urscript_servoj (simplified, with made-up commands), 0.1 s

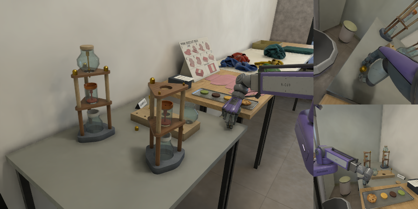R joints 53 74 45 30 -96 -126, 377 -295 20, 0 0 -100, 34 94 0, 29, tips 15 25 122, 24 69 123, 6 70 123, -9 32 78, -18 32 70. Torso joints 602. Base. Camera 355 849 587, 32 -86 -40, -93 -36 2
servoj([0.9280, 1.2974, 0.045, 0.5320, -1.6747, -2.1936])
rq_move(175)
set_thumb([0.015, 0.025, 0.122])
set_index([0.024, 0.069, 0.123])
set_middle([0.006, 0.070, 0.123])
set_ring([-0.009, 0.032, 0.078])
set_little([-0.018, 0.032, 0.070])
set_torso([0.602])
set_base([0.000, 0.000, 0.0000])

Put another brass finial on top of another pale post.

servoj([0.9285, 1.2961, 0.045, 0.5316, -1.6728, -2.1952])
rq_move(180)
set_thumb([0.015, 0.027, 0.122])
set_index([0.024, 0.068, 0.123])
set_middle([0.006, 0.068, 0.123])
set_ring([-0.009, 0.031, 0.077])
set_little([-0.018, 0.033, 0.070])
set_base([0.000, 0.000, -0.0001])
